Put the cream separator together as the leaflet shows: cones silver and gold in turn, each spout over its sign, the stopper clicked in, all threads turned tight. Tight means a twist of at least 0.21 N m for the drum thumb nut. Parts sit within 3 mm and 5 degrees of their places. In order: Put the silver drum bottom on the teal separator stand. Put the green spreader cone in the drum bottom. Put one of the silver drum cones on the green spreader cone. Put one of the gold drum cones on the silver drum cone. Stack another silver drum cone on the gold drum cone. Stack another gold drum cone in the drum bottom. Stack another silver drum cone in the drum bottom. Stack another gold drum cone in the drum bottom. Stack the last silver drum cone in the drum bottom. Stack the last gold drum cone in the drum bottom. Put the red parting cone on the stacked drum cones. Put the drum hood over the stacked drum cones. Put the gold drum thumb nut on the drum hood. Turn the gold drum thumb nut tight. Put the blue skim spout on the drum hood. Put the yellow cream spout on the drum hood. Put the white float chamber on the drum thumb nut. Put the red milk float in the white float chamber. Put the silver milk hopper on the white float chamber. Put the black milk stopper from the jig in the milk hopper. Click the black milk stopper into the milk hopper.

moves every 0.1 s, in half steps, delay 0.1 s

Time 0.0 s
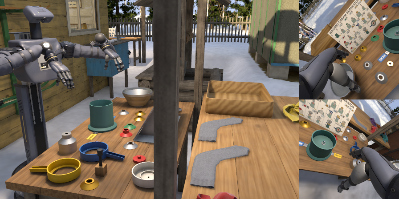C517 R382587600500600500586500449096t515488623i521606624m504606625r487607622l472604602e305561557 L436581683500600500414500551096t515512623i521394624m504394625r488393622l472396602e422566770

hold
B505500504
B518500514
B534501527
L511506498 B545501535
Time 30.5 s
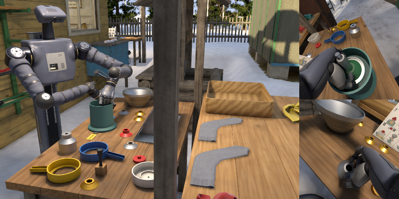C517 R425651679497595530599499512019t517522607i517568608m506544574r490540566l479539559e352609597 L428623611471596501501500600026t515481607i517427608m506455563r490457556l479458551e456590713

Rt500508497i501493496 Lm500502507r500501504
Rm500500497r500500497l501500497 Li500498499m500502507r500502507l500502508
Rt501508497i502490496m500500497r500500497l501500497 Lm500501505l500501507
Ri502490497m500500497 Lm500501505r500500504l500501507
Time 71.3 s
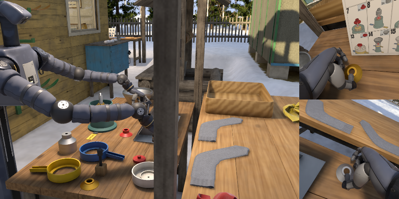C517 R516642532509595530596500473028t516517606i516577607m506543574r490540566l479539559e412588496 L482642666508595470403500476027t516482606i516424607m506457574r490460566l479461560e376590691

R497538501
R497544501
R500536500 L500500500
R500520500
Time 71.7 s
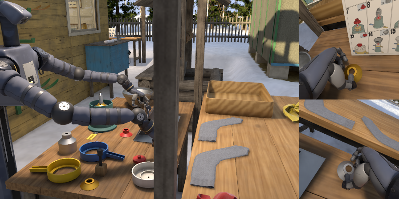C517 R515650532508595530596500473028t516517606i516577607m506543574r490540566l479539559e412591499 L482642666508595470403500476027t516482606i516424607m506457574r490460566l479461560e376590691

R500506500
hold
Rt501504500i500496500
Rt501505500i500495500
hold
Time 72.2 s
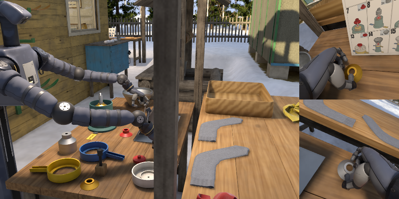C517 R515651532508595530596500473025t516519606i516575607m506543574r490540566l479539559e412591500 L482642666508595470403500476027t516482606i516424607m506457574r490460566l479461560e376590691

Ri500495500 L500500500
Rt500501500i500495500
Rt500501500
Rt500496500i501495500
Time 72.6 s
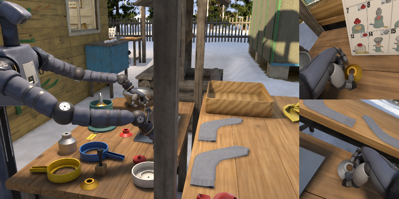C517 R515651532508595530596500473018t517523606i517569607m506543574r490540566l479539559e412591500 L482642666508595470403500476027t516482606i516424607m506457574r490460566l479461560e376590691

Rt500500499i500499500
Rt500504499i500497499m500500498r500500498l500500499
Rt501509498i501495497m500500497r500500497l500500497
Rt500509498i501493497m500500497
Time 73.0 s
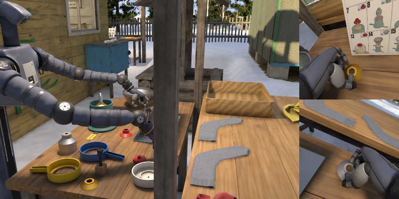C517 R515651532508595530596500473018t517522606i517568608m506543573r490540565l479539559e412591500 L482642666508595470403500476027t516482606i516424607m506457574r490460566l479461560e376590691

Rt500508498i501491497m500500497r500500497
Rm500500497r500500497l501501498
Ri502490496m500500497l501501498
Rm500500497r500500497l501501498
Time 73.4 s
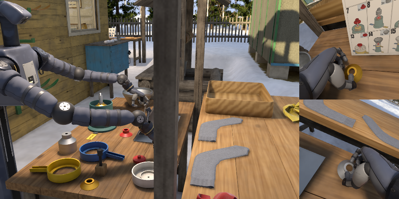C517 R515651532508595530596500473018t517523607i517568608m506543569r490540561l479540555e412591500 L482642666508595470403500476027t516482606i516424607m506457574r490460566l479461560e376590691

Rm500500497l500500498
Rm500500497r500501497l500500498
R500502500
Ri501491496m500500497r500501498l500501498
hold
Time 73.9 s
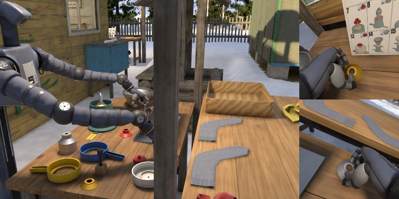C517 R515651532508595530596500473018t517523607i517568608m506543565r490541558l479540553e412591500 L482642666508595470403500476027t516482606i516424607m506457574r490460566l479461560e376590691

Rm500501498r500501498
hold
hold
R494478501500498500500m500501500r499501499l500501499
R485452504500492500500
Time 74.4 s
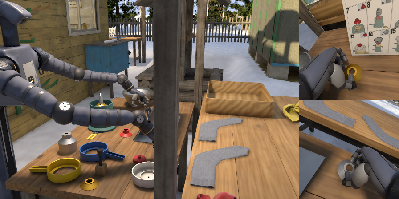C517 R515649532508595530596500474018t517523607i517568608m506545563r490542556l478541551e412591499 L483642666508595470403500476027t516482606i516424607m506457574r490460566l479461560e376590691

R463432511501484498500
R438428520503478499500
R421434526502476501500e468496422
R414440530502474501500e470492431
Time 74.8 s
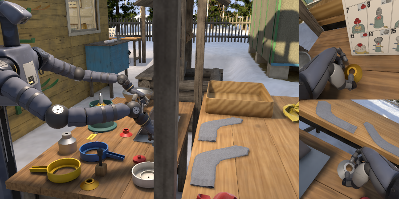C517 R505636535505595531599499485018t517523607i517568608m506545563r490542556l478542551e406591484 L482642666508595470403500476027t516482606i516424607m506457574r490460566l479461560e376590691

R411446534502472501500e470492441
R409448537499472502500
R410450540499474502500
R412452544502474501500
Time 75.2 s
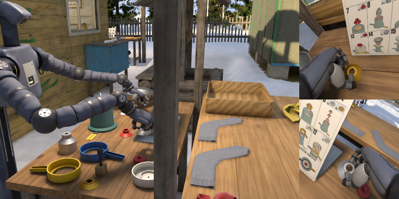C517 R486625543499595530600499504018t517523607i517568608m506545563r490542556l478542551e401589473 L482642666508595470403500476027t516482606i516424607m506457574r490460566l479461560e376590691

R413454549502474501500
R417454554501472503500
R419454561501472503500
R421456565502474501500e513486506
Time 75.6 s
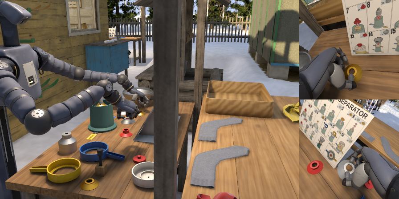C517 R467615553493595530597500524018t517523607i517568608m506545563r490542556l478542551e399588470 L482642666508595470403500476027t516482606i516424607m506457574r490460566l479461560e376590691

R425458570502474501500
R430460573500474500500t499508496r500501500
R435462581500474500500
R439464585502474501500
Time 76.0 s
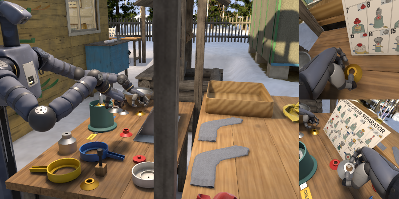C517 R450605571487595528590499544018t517523607i517568608m506545563r490543556l478542550e404586475 L482642666508595470403500476027t516482606i516424607m506457574r490460566l479461560e376590691

R444464588502474501500
R448466590499474502500
R453468594500474500500
R456472596500474500500
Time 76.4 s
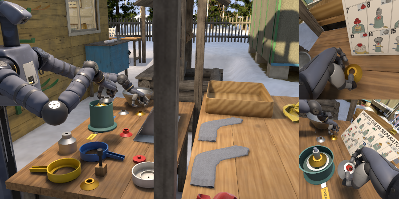C517 R439599587482595525581500558018t517523607i517568608m506545563r490543556l478542550e412584490 L482642666508595470403500476027t516482606i516424607m506457574r490460566l479461560e376590691

R457476594500474500500
R460482589502476501500e524482577
R469496573502482501500
R479510551501488498500
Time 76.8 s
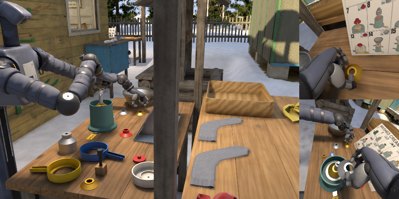C517 R430594607477595522569500572018t517523607i517568608m506545563r490543556l478542550e417581506 L482642666508595470403500476027t516482606i516424607m506457574r490460566l479461560e376591691

R489526526501492498500
R497534508
R499524497
hold
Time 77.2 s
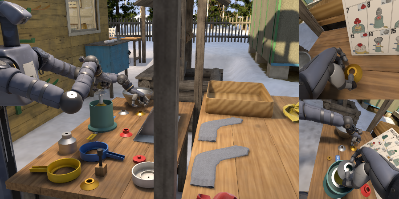C517 R428600612477595521565500576018t517523607i517568608m506545563r490543556l478542550e417584508 L483642666508595470403500476027t516482606i516424607m506457574r490460566l479461560e376591691

R500500500
hold
R500502500 L500504500
R497510501499500502500 L500518500
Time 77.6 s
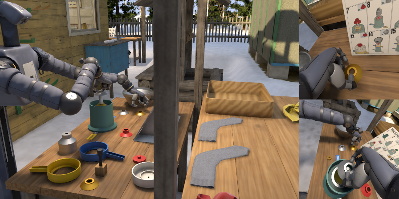C517 R428600612477595521566499576018t517523607i517568608m506545563r490543556l478542550e416584508 L482642666508595470403500476027t516482606i516424607m506457574r490460566l479461560e376591691

R496520502 L498536499501498503500
R498528503 L497542501
R500536500 L500534500500500500500
R499546497 L500518500
